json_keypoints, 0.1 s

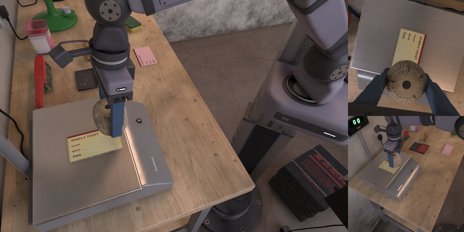R 399 -427 178, 11 -10 -99, -63 -78 0, 72. Camera 651 -177 612, -59 -21 -78, -41 91 6
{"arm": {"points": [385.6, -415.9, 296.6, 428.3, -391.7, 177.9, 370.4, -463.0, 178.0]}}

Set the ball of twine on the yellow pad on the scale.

{"arm": {"points": [415.2, -439.9, 277.1, 457.5, -423.9, 158.6, 400.1, -482.3, 158.5]}}
